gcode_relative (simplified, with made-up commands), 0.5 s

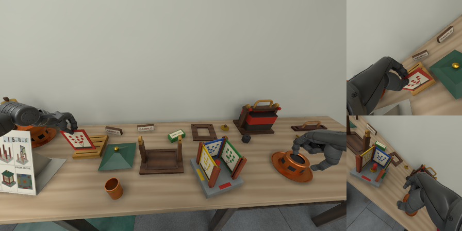R 400 -337 304, -1 -1 -100, 91 42 -1, 25, tips 15 19 124, 15 75 125, 6 43 74, -10 40 66, -21 39 59. L 432 585 218, 5 1 -100, -97 -22 -5, 0, tips 15 -40 124, 23 -54 125, 7 -54 125, -10 -40 59, -21 -40 53. Base. Camera 79 18 660, 78 16 -61, 20 -98 0

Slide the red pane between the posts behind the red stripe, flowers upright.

T2 G91 G1 X-16.7 Y-72.4 Z54.1 A0.0 B0.8 C-19.8 S0.2
T2 M100 (ring) 0.1 -0.6 -1.4
T2 M100 (little) -0.5 -1.0 -0.8
